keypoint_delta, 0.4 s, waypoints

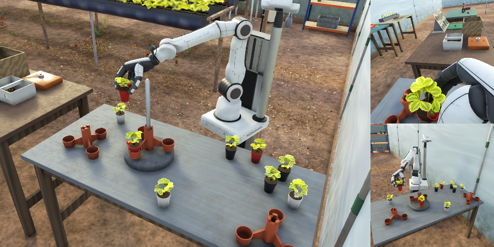R -272 686 1399, -31 74 -60, -89 0 46, 50, tips 21 31 177, 34 102 178, 9 101 178, -14 60 80, -31 60 73. Base. Camera 967, 2 53 85, 100 -4 0

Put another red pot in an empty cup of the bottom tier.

R598600417481500508508500499t500509499i499496500m500496499r500500500l501500500 B500500500
